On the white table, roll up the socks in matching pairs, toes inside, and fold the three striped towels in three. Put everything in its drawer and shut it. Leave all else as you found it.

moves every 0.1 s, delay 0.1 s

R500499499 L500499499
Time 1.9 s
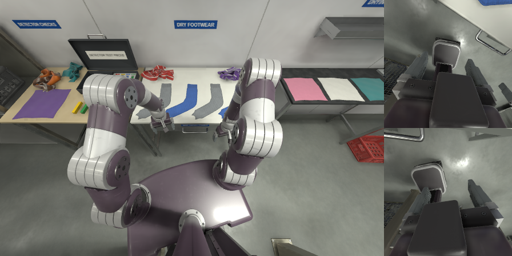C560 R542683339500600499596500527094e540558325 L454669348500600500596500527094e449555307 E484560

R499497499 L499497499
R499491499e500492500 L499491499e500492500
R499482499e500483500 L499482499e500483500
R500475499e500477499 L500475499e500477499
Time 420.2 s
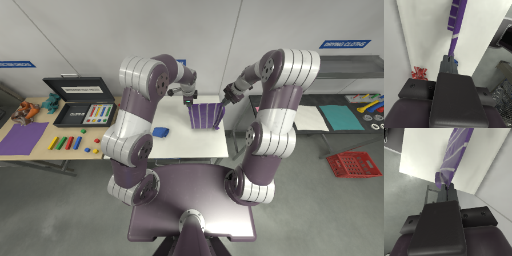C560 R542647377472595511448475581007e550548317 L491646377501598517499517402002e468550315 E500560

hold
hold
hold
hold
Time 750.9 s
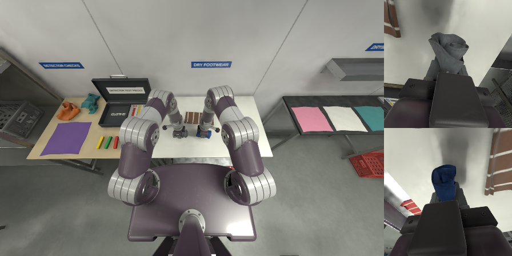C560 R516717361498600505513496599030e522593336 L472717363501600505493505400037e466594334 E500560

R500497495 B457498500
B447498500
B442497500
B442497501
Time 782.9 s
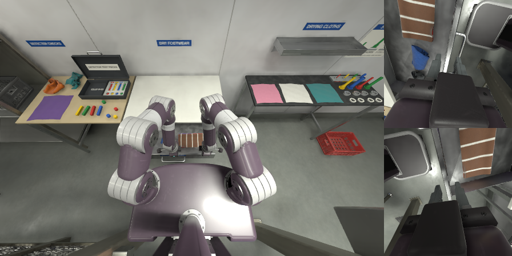C560 R517724332494598516500484599034e516599334 L467724332507598516501516401034e466599332 E500560

hold
hold
hold
hold
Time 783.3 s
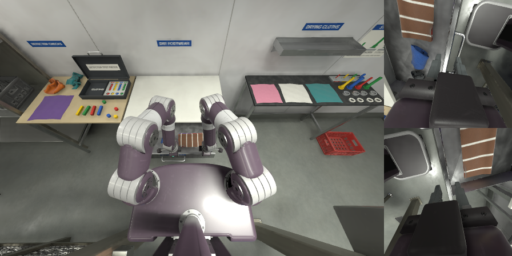C560 R517725332493598516500484599034e516600334 L467724333507598516501516401034e466599332 E500560

L492504493504500500500
L484510488508500500500
L480514486510500501500
L481515487511500501497
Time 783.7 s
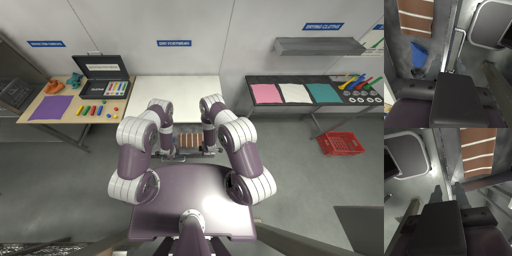C560 R517724332493598516500484599034e515600335 L462728330507597525501525403034e462606332 E500560

L483516488511499501500
L485517489510499501500
L486520490510499502500
L487522490511499502500
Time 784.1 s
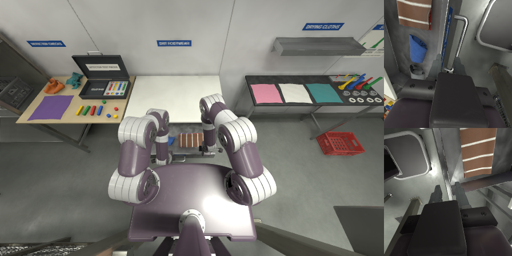C560 R517724332493598516500484599034e516599334 L455736325505592538501538408031e457619330 E500560

L488525490511499502500
L489526491511499503500
L491525493511499503500
L494522496511499503500
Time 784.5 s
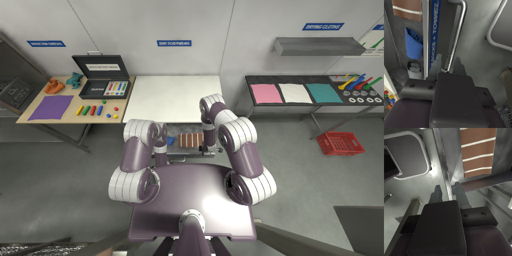C560 R517724332494598516500484599034e516599335 L451747322501585552500552415031e454637323 E500560

L496518498508500502500
L499514501505500501500
L500512504503500500500
L500511507502500500500
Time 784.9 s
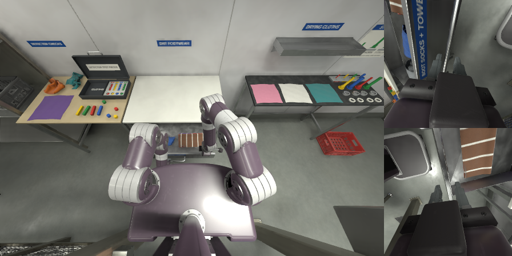C560 R517724332494598516500484599034e516600335 L450754323500580560500560420031e454646319 E500560

L500509510502500500500
L500507511502500500500
L501503507
hold
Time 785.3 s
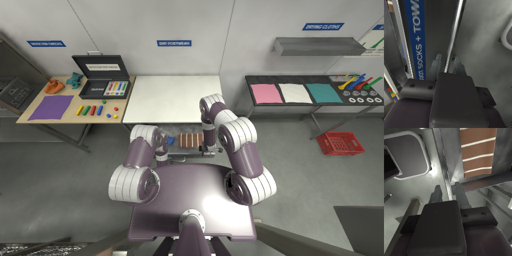C560 R517724332494598516500484599034e516600335 L450757327500579562500562421031e453649318 E500560

hold
L500499499
L500499499500500500485
hold
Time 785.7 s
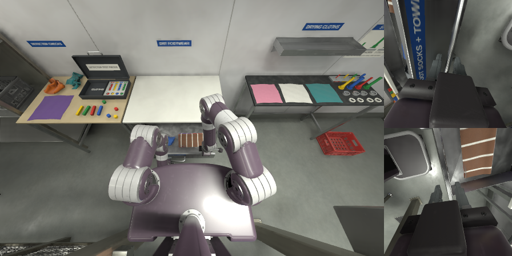C560 R517724332494598516500484599034e516600335 L450757327500579562500562421018e453648318 E500560

hold
hold
L500500500500500500493
hold
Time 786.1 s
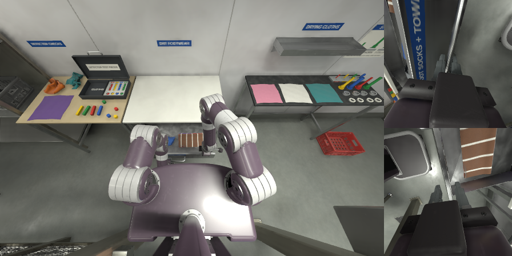C560 R517724332494598516500484599034e516600335 L450757327500579562500562421012e453648318 E500560

hold
hold
L500500499500500500494
L500500499500500500494
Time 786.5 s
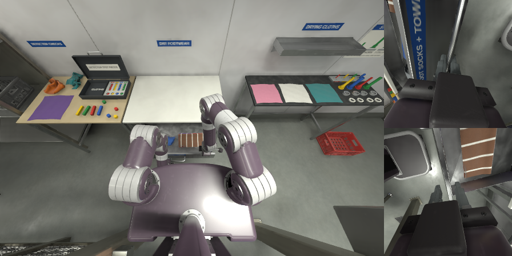C560 R517724332494598516500484599034e516600335 L450757327500579562500562421012e453648318 E500560

L500500499500500500494
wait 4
L500500502
L500500506
L500500510
L500500513
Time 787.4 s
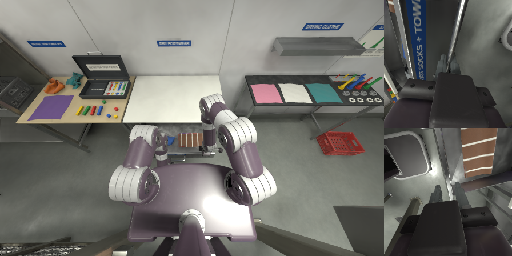C560 R517724332494598516500484599034e516600335 L450757330500579561500561421012e452648319 E500560

L500500516
L500500519
L500500522
L500500523
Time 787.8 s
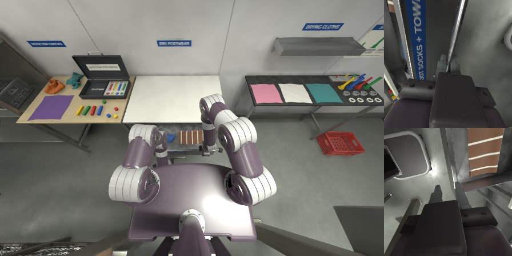C560 R517724332494598516500484599034e516600335 L450757336500579561500561421012e451646322 E500560

L500500524
L500500524
L500500524
L500500524501500501500
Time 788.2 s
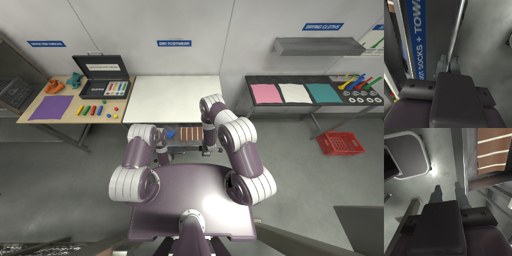C560 R517724332494598516500484599034e516600335 L450757346500579561500561421012e451644325 E500560

L500500524
L500500523
L500500520
L500500518
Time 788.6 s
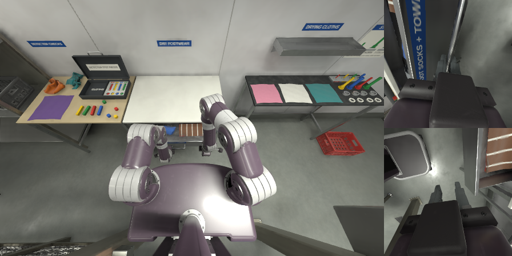C560 R517724332494598516500484599034e516600335 L450757356500579562500562421012e451643327 E500560

L500500515
L501500513
L501500509
L501500508
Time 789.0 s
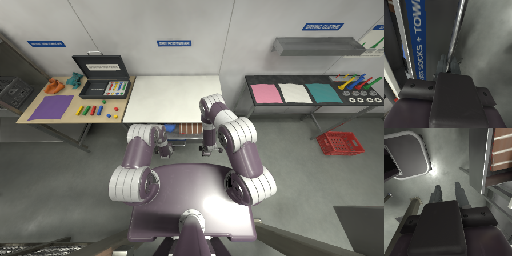C560 R517724332494598516500484599034e516600335 L450757362500579562500562421012e451643328 E500560

L501500504
hold
hold
hold
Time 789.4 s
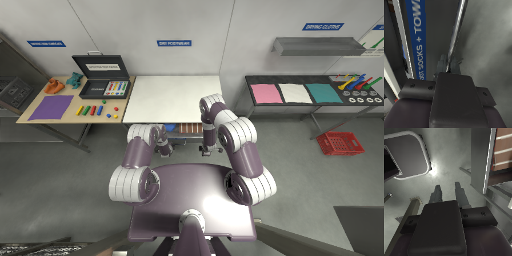C560 R517724332494598516500484599034e516599335 L450757362500579562500562421012e451643328 E500560

hold
hold
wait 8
L500500503
L500500506
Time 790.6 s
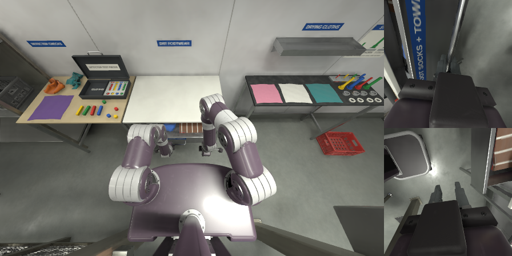C560 R517724332494598516500484599034e516600335 L450757363500579562500562421012e451643328 E500560

L499500510
L499500512
L499500514
L499500516
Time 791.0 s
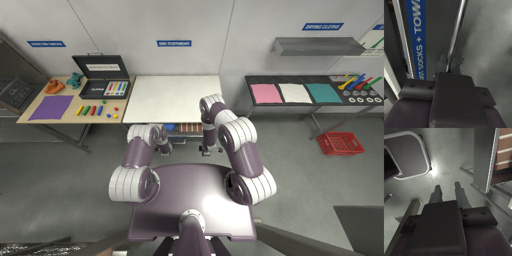C560 R517724332493598516500484599034e515600335 L449757367500579562501562421012e450643329 E500560

L499500518
L499500519
L499500520
L499500521
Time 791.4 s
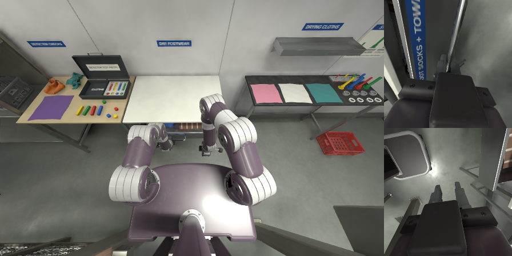C560 R516724332493598516501484599034e515600335 L449757375500579562501562421012e450643331 E500560

L499500521
L499500520
L499500520
L499500519
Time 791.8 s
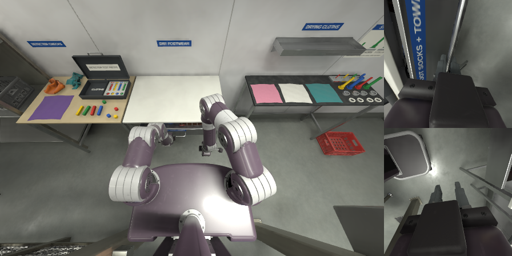C560 R516724332493598516500484599034e515600335 L449757385500579562501562421012e449645332 E500560

L499500518
L499500516
L499500515
L499499513
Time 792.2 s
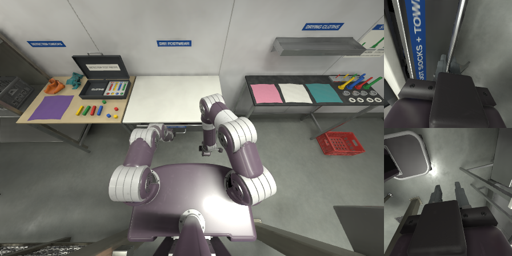C560 R516724332493598516500484599034e515600335 L449757393500579562501562421012e449647332 E500560

L499499511
L499499509
L499499508
L499499507
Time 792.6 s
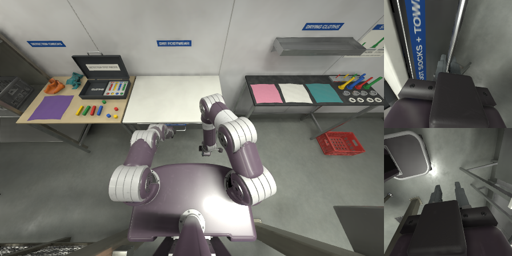C560 R517724332493598516500484599034e515599335 L449757398500579561501561421012e449649332 E500560

L499499506
L499499504
hold
hold
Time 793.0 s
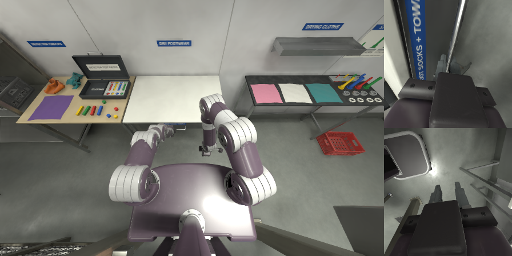C560 R516724333493598517500483599034e515600335 L449757400500579561501561421012e449650332 E500560

hold
hold
hold
hold
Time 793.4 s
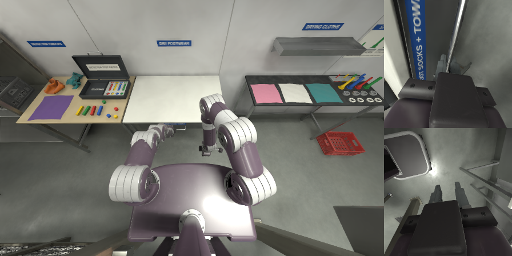C560 R516724333493598517501483599034e515600335 L449757400500579561501561421012e449650332 E500560

hold
hold
hold
L499499504501501500508
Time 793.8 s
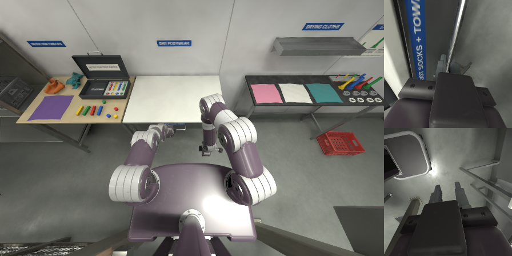C560 R516724333493598517501483599034e515600335 L449757399500579561501561421012e449650332 E500560

L499499503
L500499502501501500510
L500499501501500500508
R500499498500500500506 L500499497500500500506
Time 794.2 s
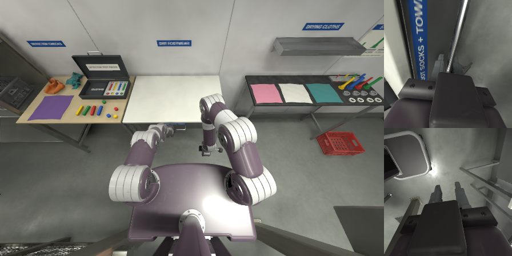C560 R517724332494598516500484599034e516599334 L450757399500579561500561421022e449650331 E500560

hold
R501499499500500500505 L501498498
L501496496
R500500499500500500505 L501493494
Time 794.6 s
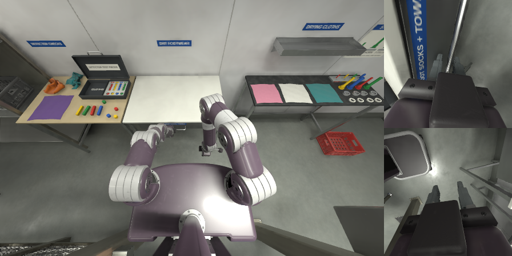C560 R517724332494598516500484599045e516599334 L450756399500579561500561421028e449649332 E500560

R500500499 L500488491
R500499499500500500505 L500484488500500500503
L501482486
R500499499501500500506 L501482485500500500513
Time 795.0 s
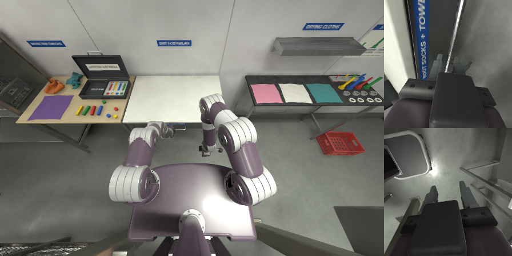C560 R517724332494599516500484599055e516599334 L450751395500579562500562421031e450640334 E500560

L500483483498500500500
R501500499500500500507 L500484481496500500512
L500485479495500500500
R501499499500500500507 L500485476495500500512
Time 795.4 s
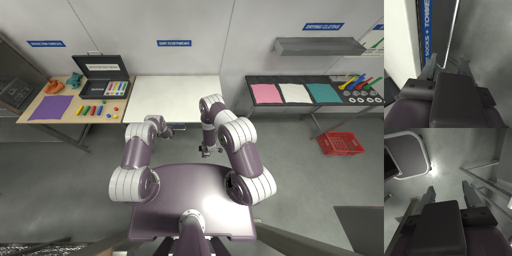C560 R517725332494598516500484599068e516600334 L450744387500581559500559419053e450630336 E500560

R500499499 L500483474495500500500
R500499499500500500506 L500482473495501500510
L499482471494501500500
R500499499500500500506 L499481470494500500509
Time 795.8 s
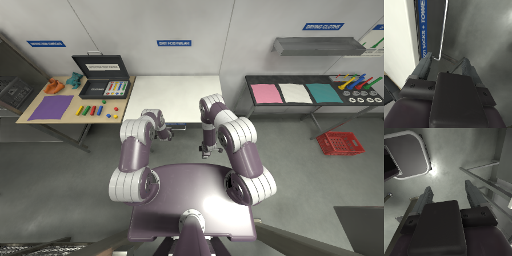C560 R517724332494598516500484599081e516599334 L449737377500585553500553415075e449619336 E500560

L499479468493500500500
R501499499500500500507 L499478466493500500510
L499477465493500500500
L499478466494500500500
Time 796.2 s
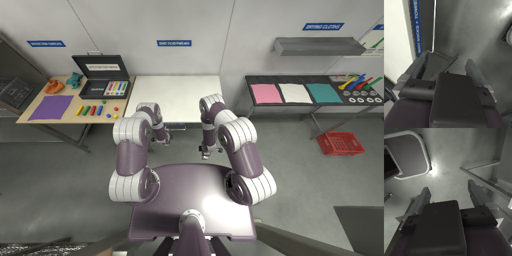C560 R517724332494599516500484599094e516599334 L449729363500589545500545411094e449607335 E500560

R500500499 L499486477496500500500
hold
hold
R500499500
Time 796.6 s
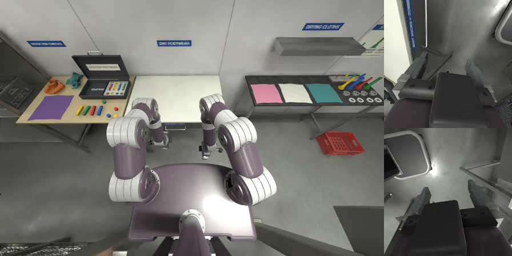C560 R517724332494599516500484599094e516600335 L448724356500591541500541409094e449603334 E500560

L501499499
hold
hold
hold
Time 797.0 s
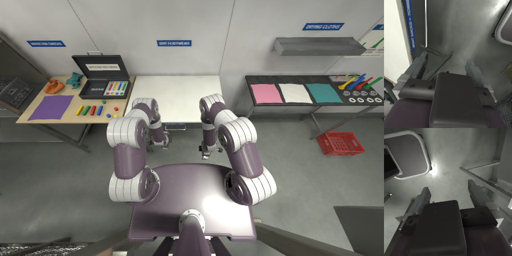C560 R517724332494599516500484599094e516599334 L448724356500591541500541409094e449603334 E500560

hold
hold
hold
hold
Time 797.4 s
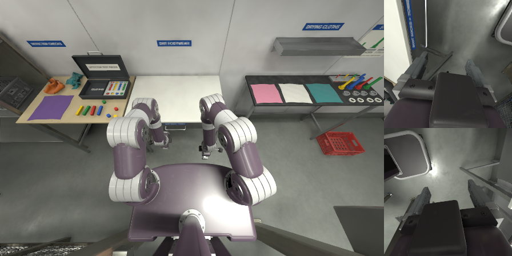C560 R517724332494599516500484599094e516599334 L448724356500591541500541409094e449603334 E500560

hold
hold
hold
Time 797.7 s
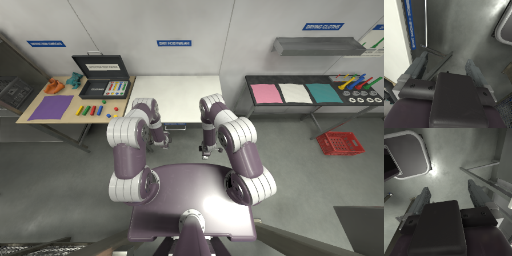C560 R517724332494599516500484599094e516599334 L448724356500591541500541409094e449603334 E500560

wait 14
L500499499
done
